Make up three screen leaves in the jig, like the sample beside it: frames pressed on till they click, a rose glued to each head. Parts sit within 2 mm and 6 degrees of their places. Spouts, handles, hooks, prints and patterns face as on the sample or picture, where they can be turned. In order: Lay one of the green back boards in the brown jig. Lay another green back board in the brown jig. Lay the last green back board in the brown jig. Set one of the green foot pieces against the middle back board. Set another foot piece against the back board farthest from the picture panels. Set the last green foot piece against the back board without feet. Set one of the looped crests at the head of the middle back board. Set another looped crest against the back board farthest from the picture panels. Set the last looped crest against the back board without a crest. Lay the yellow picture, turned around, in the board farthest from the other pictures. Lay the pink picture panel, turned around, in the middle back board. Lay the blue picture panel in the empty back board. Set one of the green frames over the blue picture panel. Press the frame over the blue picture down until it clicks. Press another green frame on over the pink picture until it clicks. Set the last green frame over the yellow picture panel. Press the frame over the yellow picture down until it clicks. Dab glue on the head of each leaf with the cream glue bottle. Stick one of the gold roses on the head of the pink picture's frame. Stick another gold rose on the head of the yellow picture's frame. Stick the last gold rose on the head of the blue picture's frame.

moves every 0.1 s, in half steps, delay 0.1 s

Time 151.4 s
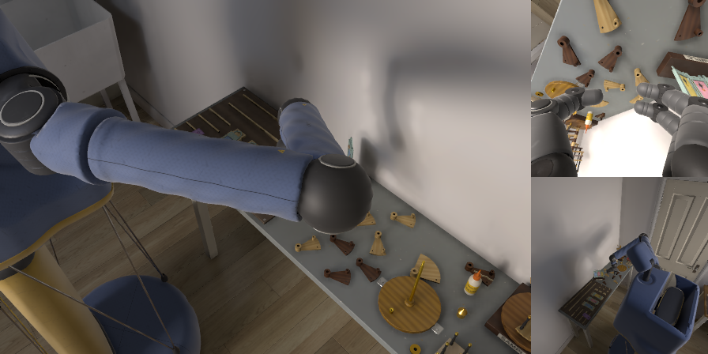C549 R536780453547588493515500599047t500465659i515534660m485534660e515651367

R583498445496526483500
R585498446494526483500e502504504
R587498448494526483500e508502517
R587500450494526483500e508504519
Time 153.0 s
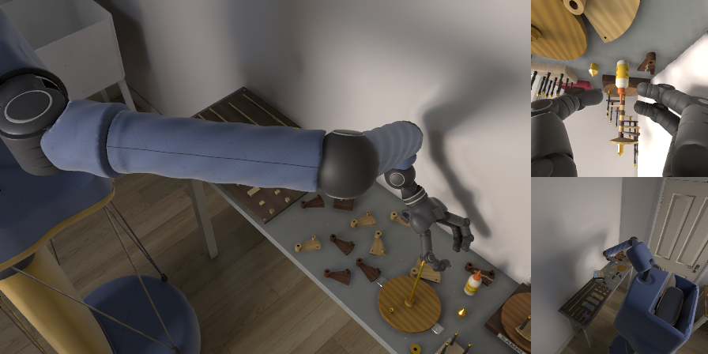C549 R607788420553564445572500570047t500465659i515534660m485534660e522662392

hold
R496498502
hold
hold
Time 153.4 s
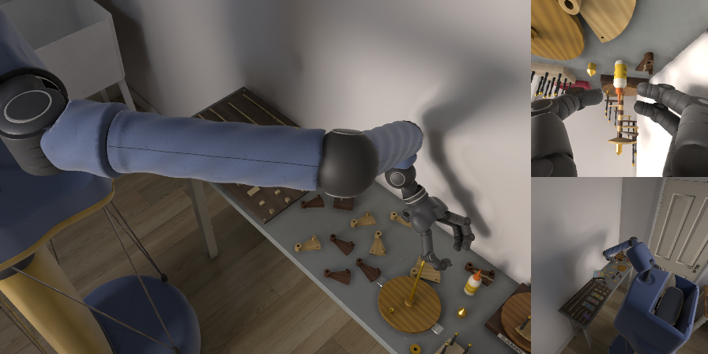C549 R607788421554564445571500570047t500465659i515534660m485534660e522663393

R507508491
R519520478e499516506
R530532467
R536538464e497540494
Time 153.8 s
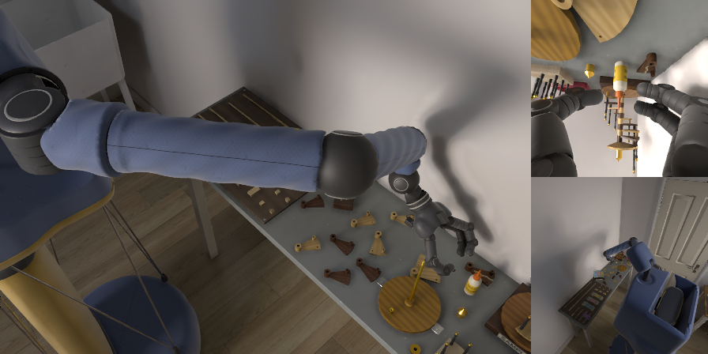C549 R610791418554564445572500570047t500465659i515534660m485534660e523664393

R535542462e494556485
R531536463
R523524473
R514514484e496526496
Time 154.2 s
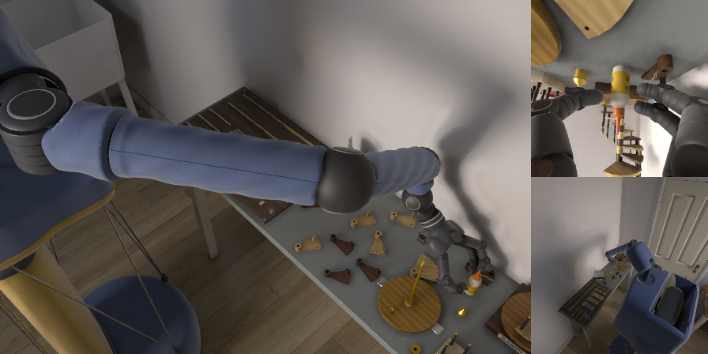C549 R618801410553564445572500570047t500465659i515534660m485534660e522672391

R505506495e496524496
R498500498500500500500
hold
Rt500503500i500496500m500496500
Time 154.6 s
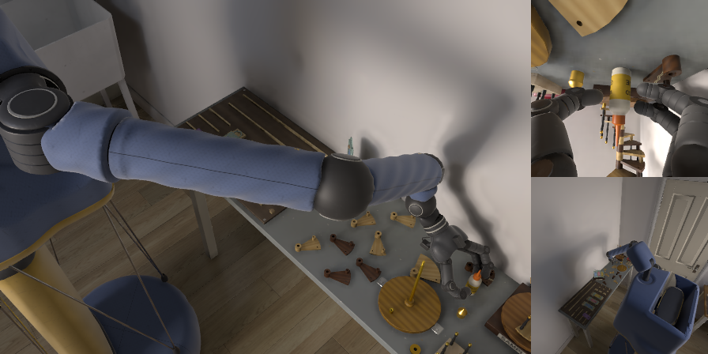C549 R620803408553564445572500570047t500465659i515534660m485534660e521675390

R498494502t500504500i500495500m500495500
Ri500495500m500495500
Rt500506500i500495500m500495500
Ri500495500m500495500
Rt500504500i500495500m500495500
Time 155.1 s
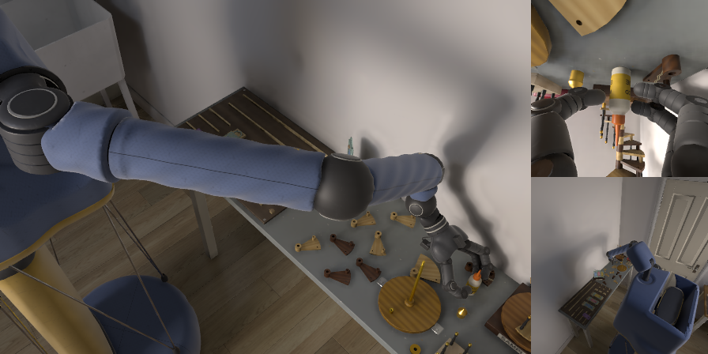C549 R620803408553564445572500570037t500469659i515528660m485528660e521675390

Rt500503500i500495500m500495500
Rt500503500i500495500m500495500
Rt500503500i500495500m500495500
Rt500500499i500495500m500495500
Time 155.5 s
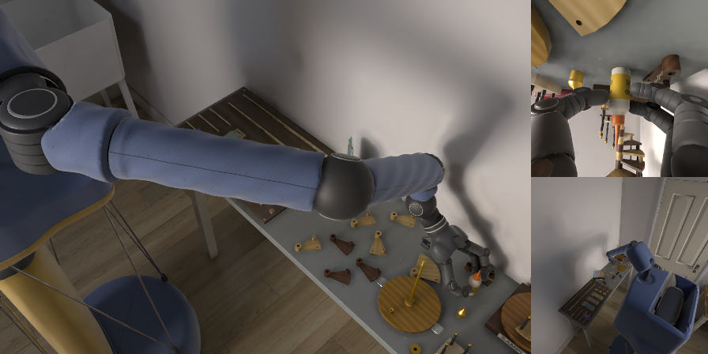C549 R620803408553564445572500570027t500474659i515523660m485523660e521675390

Rt500500499i500500499m500499499
Rt500503498i500499499m500498499
Rt500506497i500498498m500498498
Rm500497498
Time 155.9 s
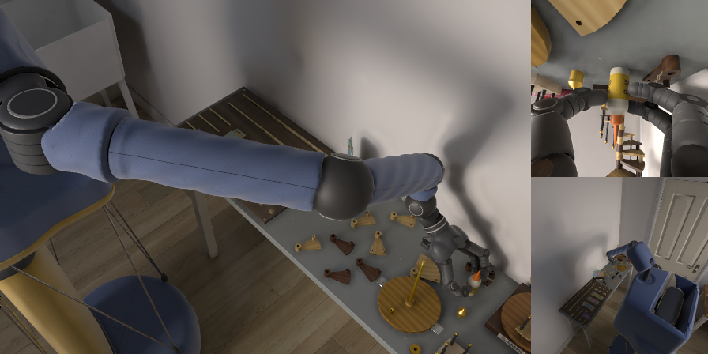C549 R620803408553564445572500570026t500473658i515521660m485521660e521675390

Rt500507498i500495498m500495498
hold
hold
Rt500505498i500494498
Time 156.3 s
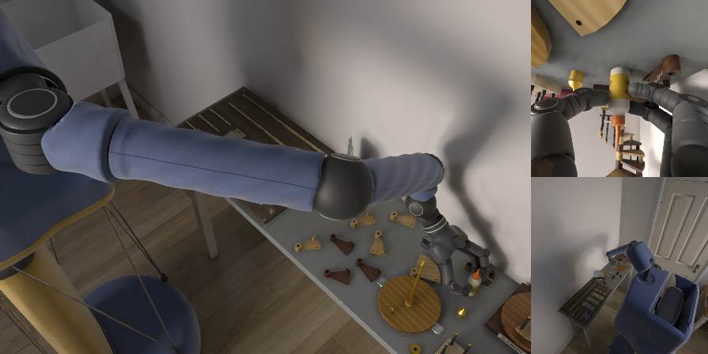C549 R620803408553564445572500570023t500476658i515521660m485521660e521675390

R496494500
R496480500
R496462502
R491440507504500502500
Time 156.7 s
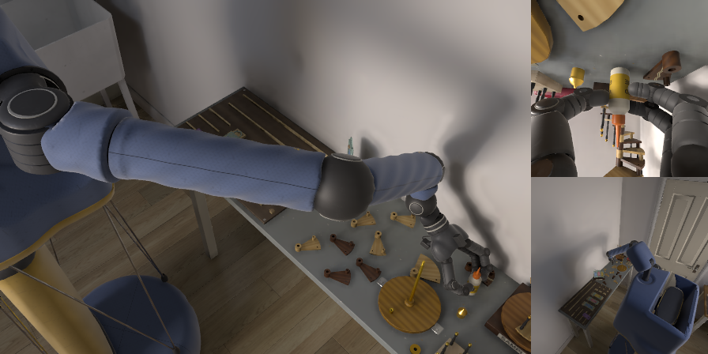C549 R620800408554564445572500570023t500476658i515521660m485521660e521674389

R484424512507502507500
R473414521512504514500e496456467
R464412532520506518500e496448465
R453418543525506525500
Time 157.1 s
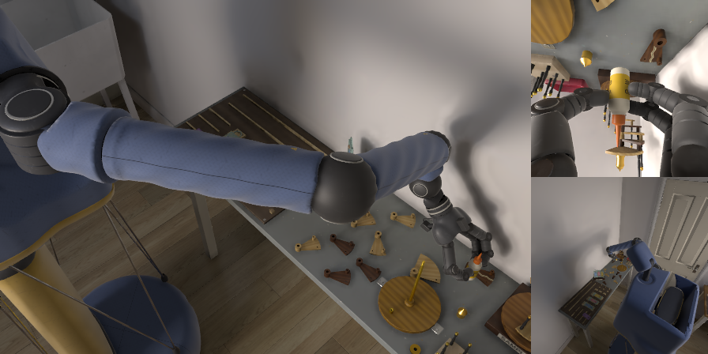C549 R616785412548572450572500569023t500476658i515521660m485521660e520665381

R444424548531508530500
R439434553534508532500e491456473
R437442557536508533500e492442483
R432448562536508533500e492452485
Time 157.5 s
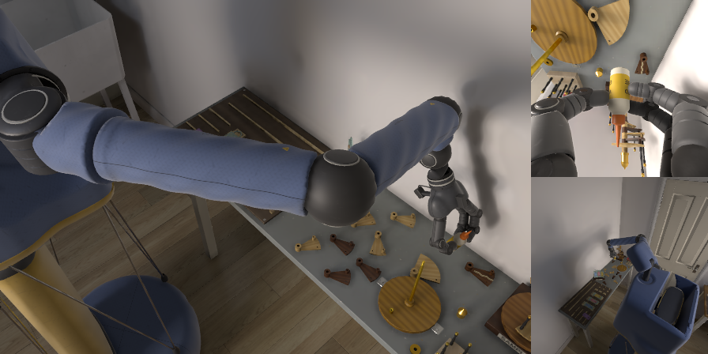C549 R604771423530590467575499566023t500476658i515521660m485521660e517654372

R430454562536508533500e490476479
R428462564538508533500e489474477
R428466564539508531500e489484475
R426470566539508531500e488504468
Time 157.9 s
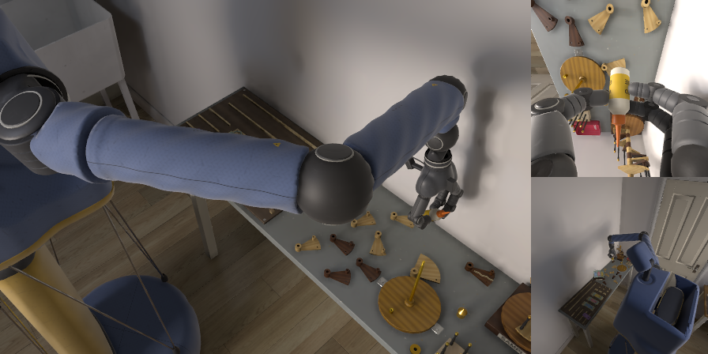C549 R588762437507599491579499561023t500476658i515521660m485521660e514645366

R424476565539508531500e488520466
R426480566539508529500
R425482568537506527500
R424486567537506525500
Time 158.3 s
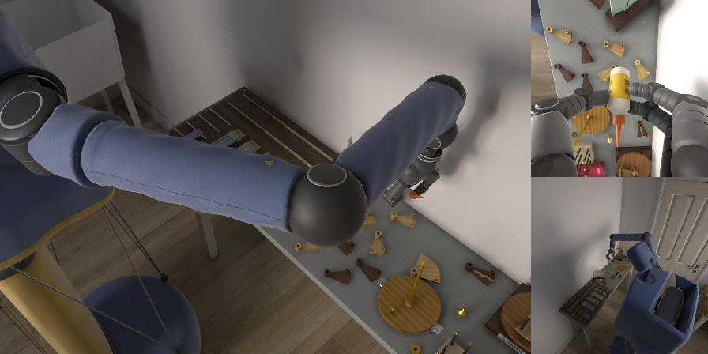C549 R574758450490598515582500557023t500476658i515521660m485521660e511647358

R421488569537506525500t500504499i500494497
R422492567535506524500
R421494569536506522500
R421496569534506520500
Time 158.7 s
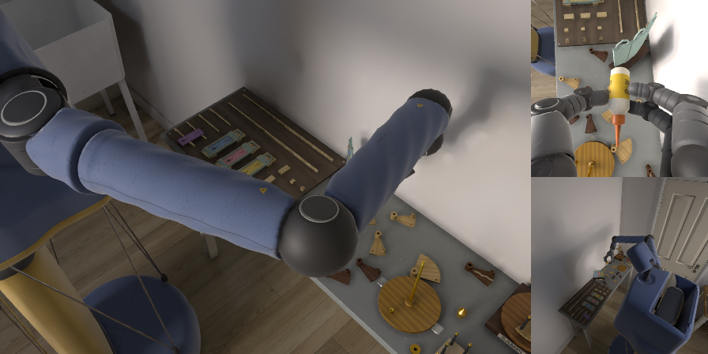C549 R556755467474587542585500553023t500475658i515521660m485520660e508654350

R421498569532506520500e483536472
R421500571532506518500e483534474
R421502569532506518500e487538474
R421506569530506516500
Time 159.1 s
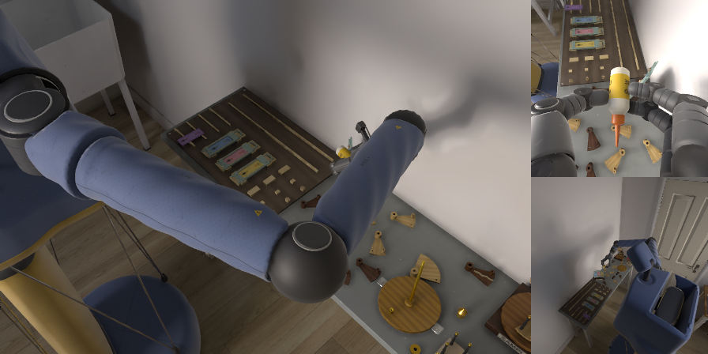C549 R540754482465572560587500550023t500475658i515521660m485520660e504661344

R421510571528506515500
R421510569527504513500
R421512569525504513500
R419516569523504511500e501538508
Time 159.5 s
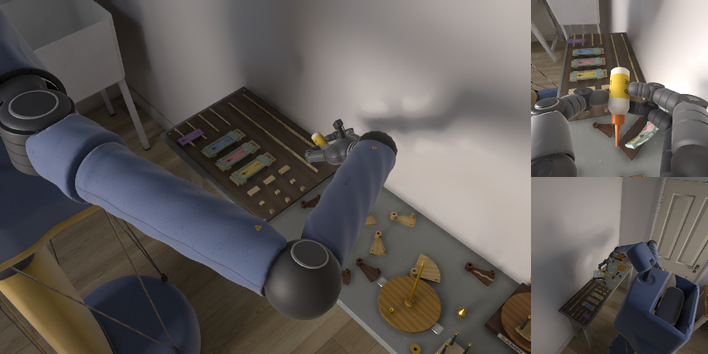C549 R523756497460556573588500548023t500475658i515521660m485520660e502670341

R419518571523504511500e504536515
R419522571521504511500
R421526569517504508500
R424528567515504506500
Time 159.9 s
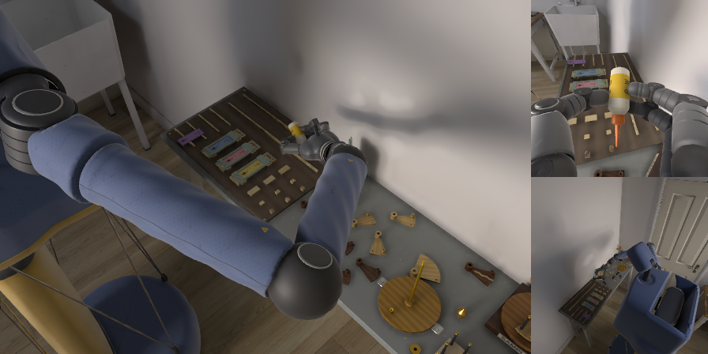C549 R507760512458542581589500546023t500475658i515521660m485520660e504678345

R424532567515504506500
R424538567513504506500e511556544
R426542566511504505500e512554550
R426548564509502505500
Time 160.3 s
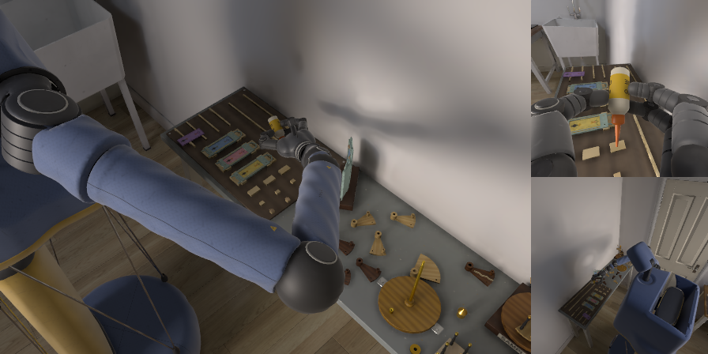C549 R491767527458532585590500544023t500475658i515521660m485520660e506689353

R430556560
R437566553504502500500
R446574546504502500500e502560553
R460574532
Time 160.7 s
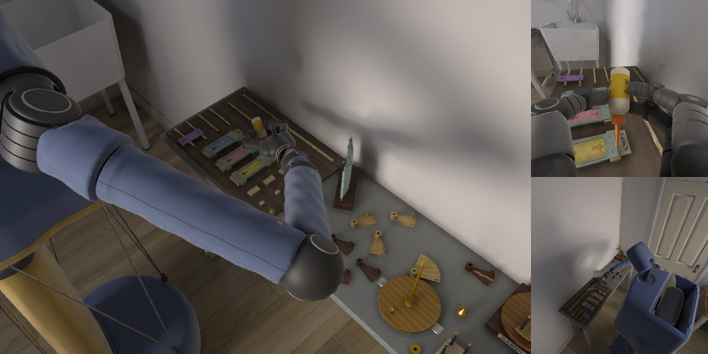C549 R478780539459527587590500543023t500475658i515521660m485520660e508701364

R476566519
R487556509
R491540505
R494520501
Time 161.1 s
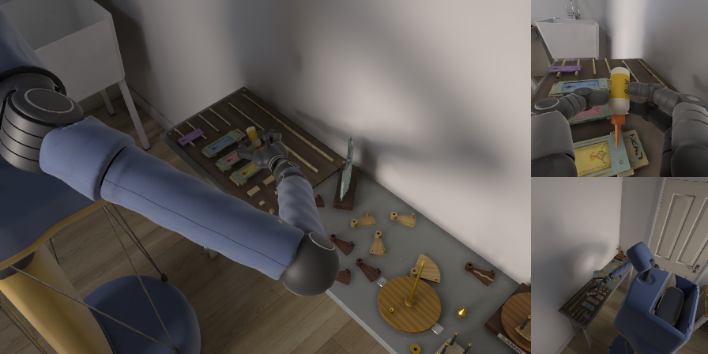C549 R473794543459526587590500543023t500475658i515521660m485520660e507711372

hold
hold
hold
R499498506504500502500
R501498508508500503500
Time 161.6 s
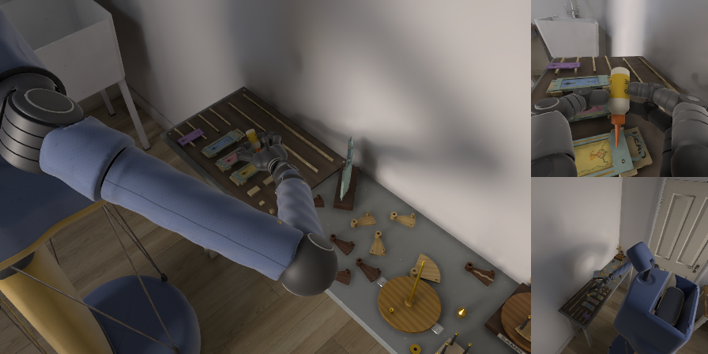C549 R473796543459527587590500543023t500475658i515521660m485520660e507713373

R499502506
R498502504
hold
R498500502
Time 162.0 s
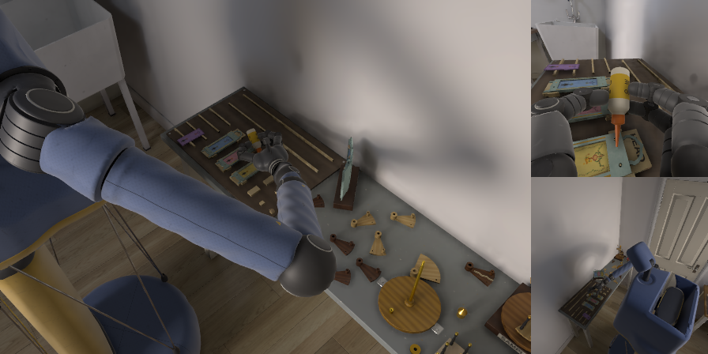C549 R474796544458523588590500543023t500475658i515521660m485520660e506715374

hold
hold
hold
R491490505
R484482514e505496511
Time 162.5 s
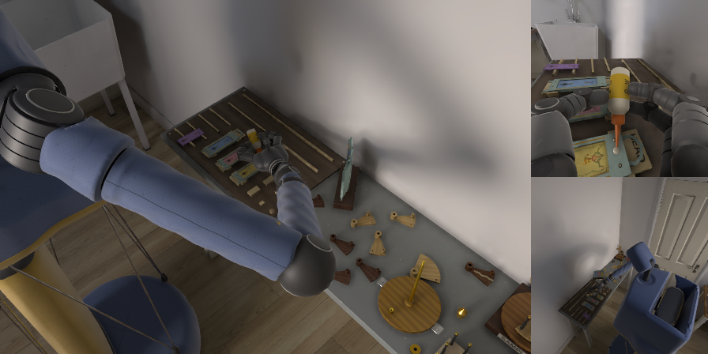C549 R474797544459523588590500543023t500475658i515521660m485520660e506716374

R468484532e507504527
R454490549e504518537
R449498554e501526544
R452502551500500500500e501526544
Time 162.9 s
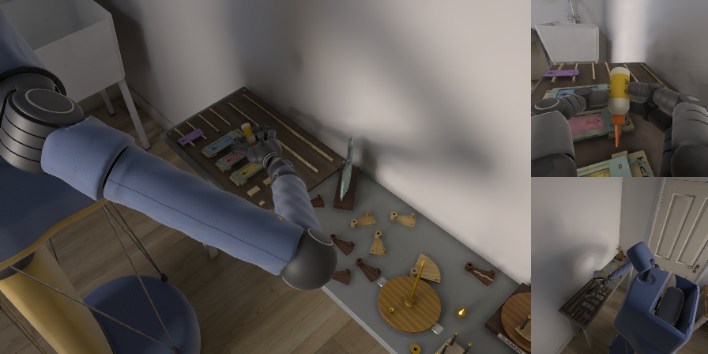C549 R468794551458523588590500543023t500475658i515521660m485520660e507717379

R465508536
R480510520
R491506507
hold
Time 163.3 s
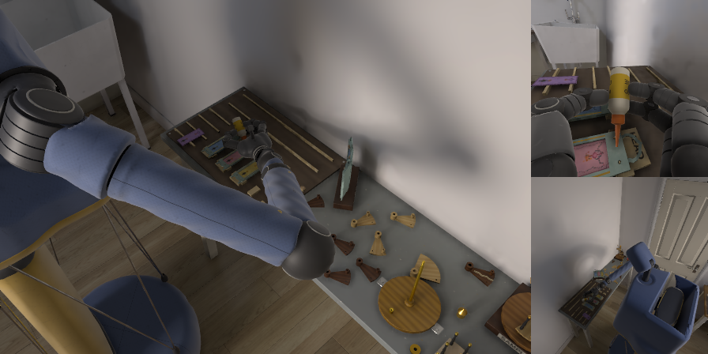C549 R461796559458523588590500543023t500475658i515521660m485520660e507722387

hold
hold
R493490507
R484484516
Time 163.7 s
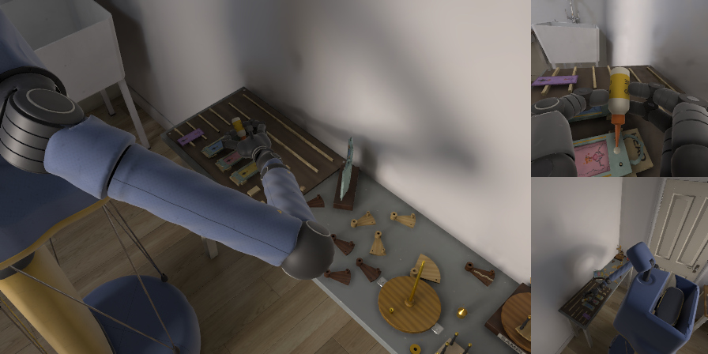C549 R460797559458523588590500543023t500475658i515521660m485520660e507722387

R468484534
R456490549t500504499i500493496m500495498e501516544
R449496556e498522554
R453502553e494524550
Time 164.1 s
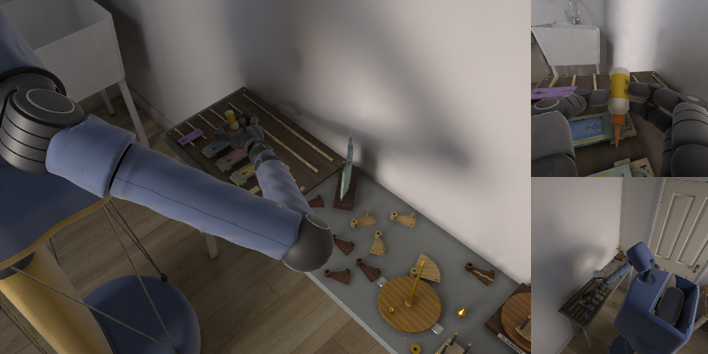C549 R453794567458523588590500543023t500475659i515521660m485520660e507724393

R465510536e494522536
R480512518
R489508505
hold
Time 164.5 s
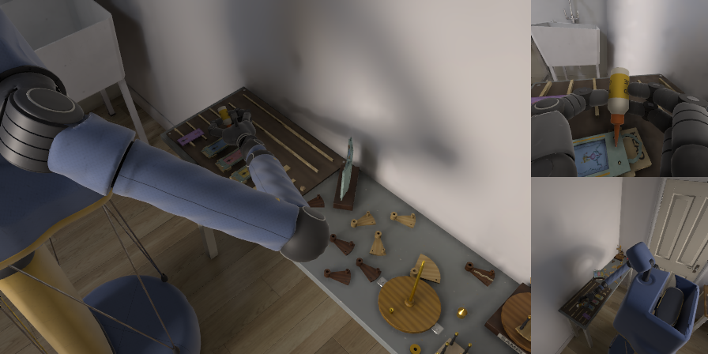C549 R447797574458523588590500543023t500475659i515521659m485520660e506729401

hold
hold
R498480500
R502460498
R509442491e514466482
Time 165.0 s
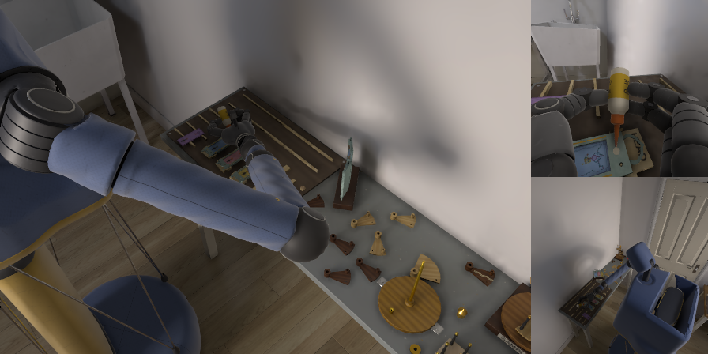C549 R447796574458523588590500543023t500475659i515521659m485520660e506729401

R518432482e517456472
R532424468e520446454
R546426455498498500500e519440442
R557434444496498498500e514436433
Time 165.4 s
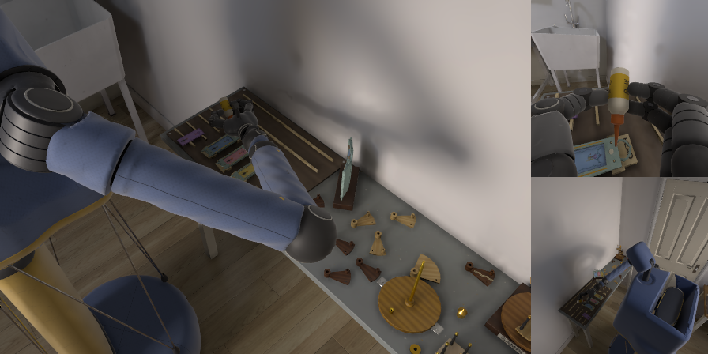C549 R452782570459523588591500542023t500475659i515521659m485520660e509720394

R562442439496498498500e510436431
R566448437496498498500e506436430
R568456436492498497500e502436432
R568460434492498497500e498438433
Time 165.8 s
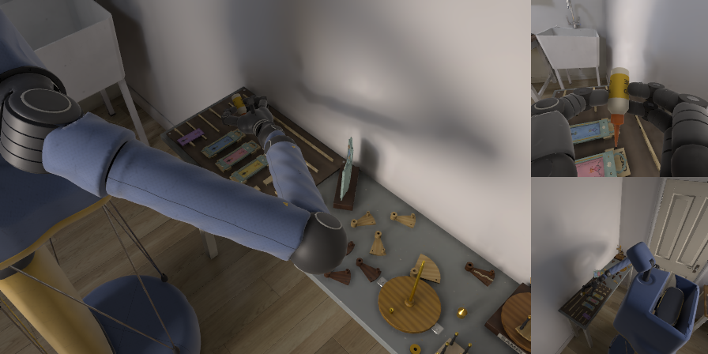C549 R465770557459526587590500543023t500475659i515521659m485520660e512706380

R571466432490498497500e496440435
R573470432489498495500e493444439
R573472432489498495500e492442445
R573474430487496494500
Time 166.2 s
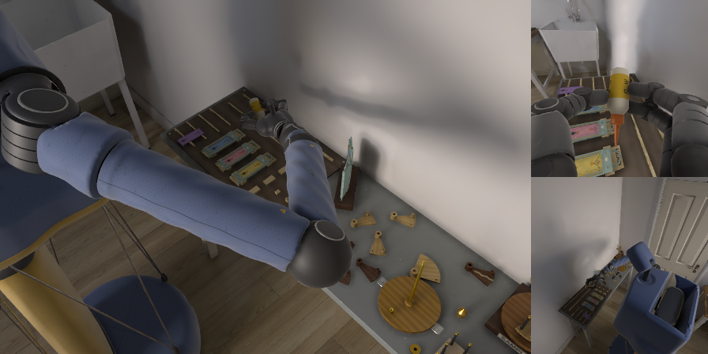C549 R481763541459534585590500544023t500474659i515521659m485520660e511693365

R575476430485496492500
R573478430485496492500
R573480430483496492500e492450467
R575484430481496490500e493452473
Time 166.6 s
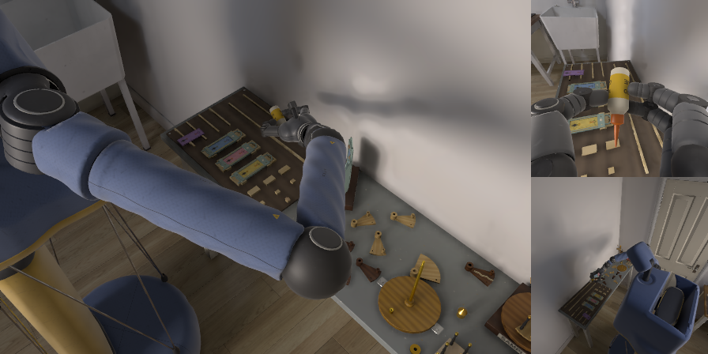C549 R495759528459543581589500545023t500474659i515521659m485520660e508681355

R575486430481496490500e494458479
R573488430479496489500e498458486
R573488430479496489500e499462490
R573490430477496487500e502462496
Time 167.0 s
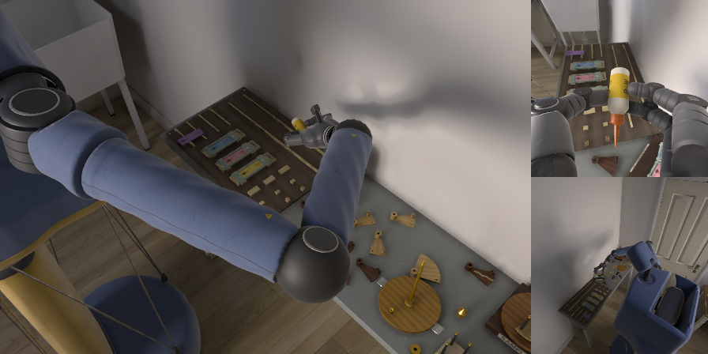C549 R513756510461557572588500548024t500474659i515521659m485520660e507671349

R573492428475494487500
R575492430474494485500
R575496432474494485500
R573496432474494485500e514466522
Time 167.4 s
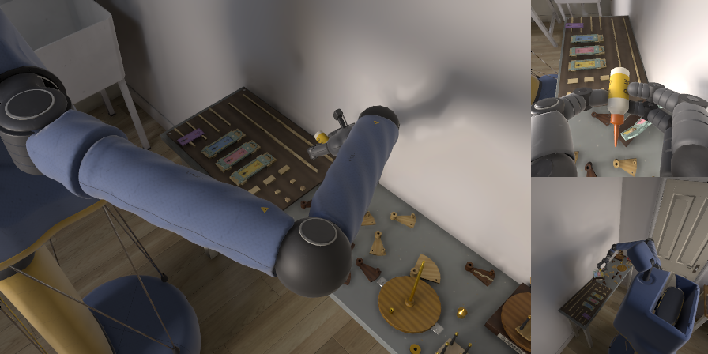C549 R530755494465571561586500550024t500474659i515521659m485520660e506664348

R571498430472494485500t500506498i500494498m500496498e515466526
R573498430470496482500e514464532
R573500432470494480500e516470536
R573502432470494480500e518470536
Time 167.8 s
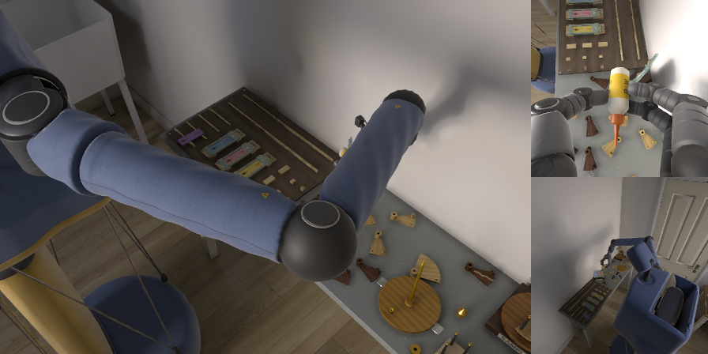C549 R546756479471584545585500553023t500475659i515521660m485520660e508657351

R571506430468494480500e518472538
R571508432468494480500e519474545
R571510432466494478500e519478547
R573508432467494476500e517478542
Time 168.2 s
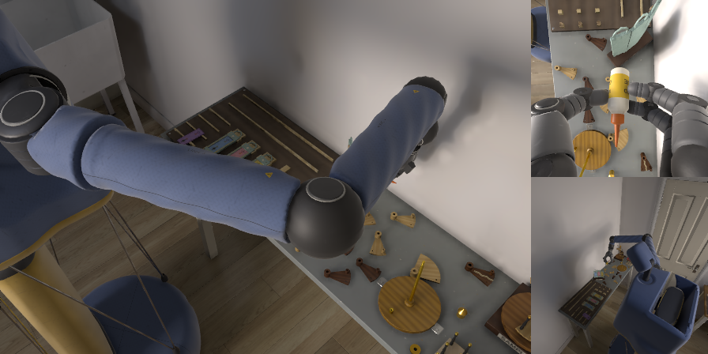C549 R562758463482595526582500557023t500475659i515521660m485520660e511651357

R570512434467494476500e517486542
R570516434467494476500e517486544
R570518434465492474500
R570520434465492474500
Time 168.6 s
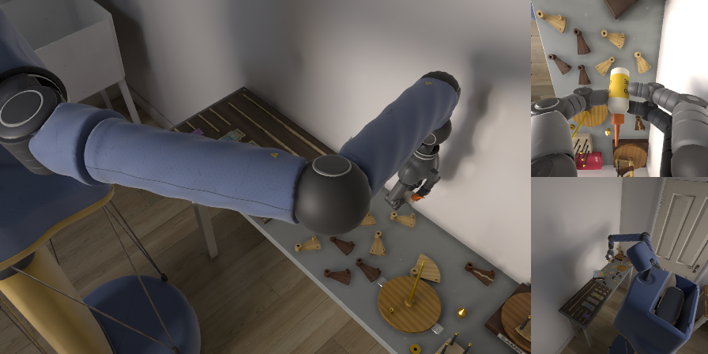C549 R577761450495600506581500559023t500475659i515521660m485520660e514647364

R568524436465494474500
R568530434465494472500e515506542
R566534437467492470500e517510544
R564538437467492470500e515516542
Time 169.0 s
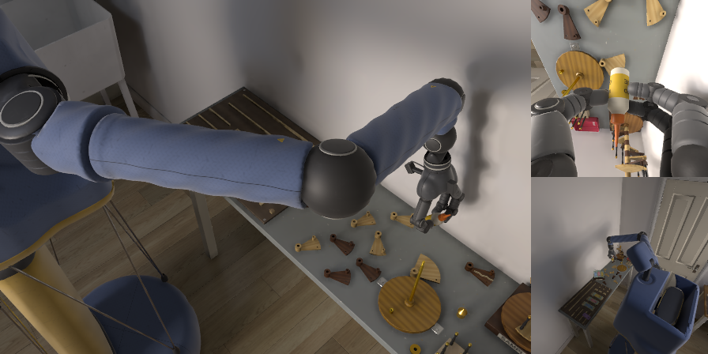C549 R595768433515597480577501563023t500475659i515521660m485520660e516647371

R562544439467492470500
R561552443467492470500
R557562446469492472500
R550570454475494475500
